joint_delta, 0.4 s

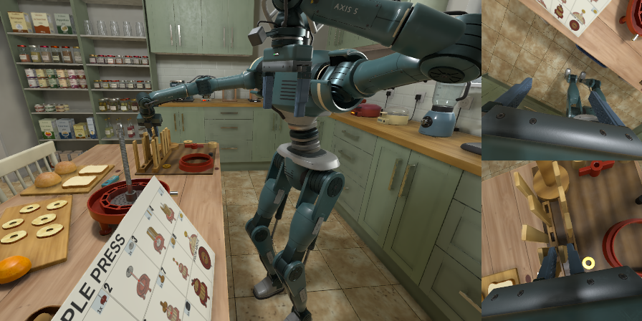R joints 78 49 -89 52 -116 90 -61, 523 -542 175, -17 -43 -89, -92 39 -1, 21. L joints 125 73 -96 122 114 -108 52, 328 307 420, 0 0 -100, 0 -100 0, 110. Torso joints 463. Base. Camera 644 739 490, -42 -84 -35, -90 44 2

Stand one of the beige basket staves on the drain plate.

R480492498487500476503500 B500500500
